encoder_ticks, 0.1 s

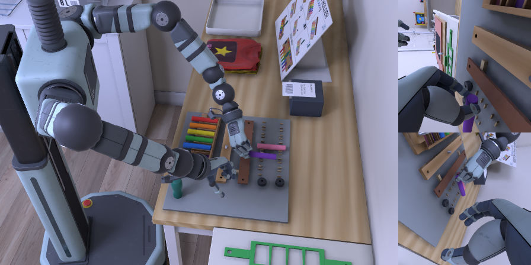R joints 156 46 -10 125 -7 7 -112, 482 -310 936, 46 -27 -85, 50 87 0, 51, tips 13 8 105, 20 71 105, 5 71 105, -8 34 56. L joints 105 -11 22 70 -20 -4 -97, 578 -117 838, 55 -14 -82, 24 97 0, 5, tips 13 -27 104, 13 -51 105, 5 -38 53, -8 -35 48. Torso joints 711. Base. Camera 379 -1062 1908, 4 70 -71, 100 -9 -4
3821,2577,1936,3470,1974,2132,777,51,13,8,105,20,71,105,5,71,105,-8,34,56,3243,1921,2300,2848,1817,2003,941,5,13,-27,104,13,-51,105,5,-38,53,-8,-35,48,711,0,0,2048

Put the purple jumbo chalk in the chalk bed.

3821,2577,1936,3469,1974,2131,778,51,13,8,105,19,72,105,5,71,106,-8,34,55,3332,1936,2297,3059,1800,2127,910,0,16,-54,93,18,-26,92,5,-38,53,-8,-35,47,711,0,0,2048
